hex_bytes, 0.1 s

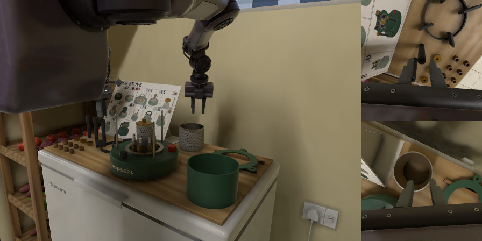R 77 217 1002, 2 95 32, 100 1 -9, 30. L -351 259 1086, 0 100 0, -25 0 -97, 29. Base. Camera 407, 0 25 97, 100 -2 0

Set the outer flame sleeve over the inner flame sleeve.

82D8658B47E2834851BAD800800800800800800BD6800800800
